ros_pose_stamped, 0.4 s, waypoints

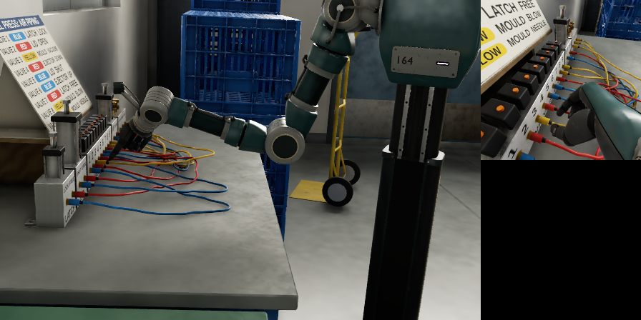R 177 -731 81, 27 -51 -82, -89 -46 -1, 7, tips 15 31 125, 15 62 126, 6 43 74, -10 41 66, -21 39 60. Base. Camera 1324 164 492, -87 -40 -28, -43 90 5
pose: {position: {x: 0.1768, y: -0.7305, z: 0.0806}, orientation: {x: 0.813, y: -0.499, z: 0.259, w: 0.152}}
gripper: {position: 0.0066}
thumb: {thumb_x: 0.0153, thumb_y: 0.0311, thumb_z: 0.1245}
index: {index_x: 0.0153, index_y: 0.0620, index_z: 0.1256}
middle: {middle_x: 0.0062, middle_y: 0.0433, middle_z: 0.0741}
ring: {ring_x: -0.0098, ring_y: 0.0405, ring_z: 0.0659}
little: {little_x: -0.0213, little_y: 0.0390, little_z: 0.0599}
base: {forward: 0.0000, left: 0.0000, turn_left: 0.000}

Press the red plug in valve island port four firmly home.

pose: {position: {x: 0.1746, y: -0.7270, z: 0.0952}, orientation: {x: 0.813, y: -0.499, z: 0.259, w: 0.152}}
gripper: {position: 0.0064}
thumb: {thumb_x: 0.0152, thumb_y: 0.0313, thumb_z: 0.1243}
index: {index_x: 0.0152, index_y: 0.0616, index_z: 0.1255}
middle: {middle_x: 0.0061, middle_y: 0.0434, middle_z: 0.0742}
ring: {ring_x: -0.0100, ring_y: 0.0404, ring_z: 0.0654}
little: {little_x: -0.0207, little_y: 0.0392, little_z: 0.0592}
